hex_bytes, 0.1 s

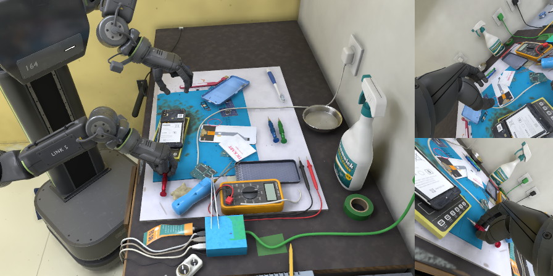R -143 690 600, 15 98 -10, 99 -15 -5, 11, tips 12 28 104, 20 51 106, 5 52 107, -8 36 47, -18 35 43. L -103 529 730, 21 98 -1, -98 21 5, 36, tips 12 -15 104, 20 -64 105, 5 -64 105, -9 -34 55, -18 -33 50. Camera 707, -3 69 72, 100 5 0

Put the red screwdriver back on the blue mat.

800800800800800800B2B8007C57FE8038357FA80082E7FA80280181E8008008008008008008008008008C2800800800800800800800800800800800800800800800
